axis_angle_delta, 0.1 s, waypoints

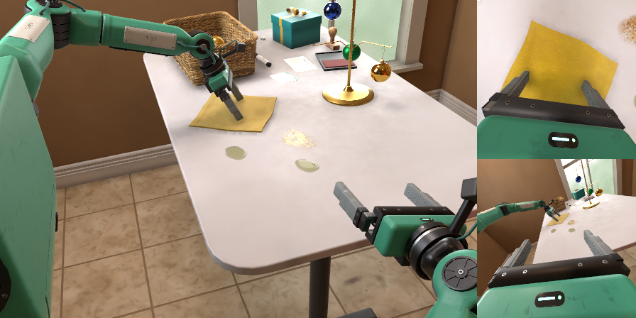R 603 -49 945, 3 100 -7, 97 -4 -26, 110. L 581 640 768, 42 -13 -90, -29 -96 0, 110. Camera 282 -520 1373, 20 81 -55, 96 -28 -7

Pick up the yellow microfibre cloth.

right position: 0.0 0.0 0.0; rotation: 0.90 -0.44 0.03 0.1
left position: -1.3 -2.3 -0.4; rotation: 0.01 0.11 0.99 5.2
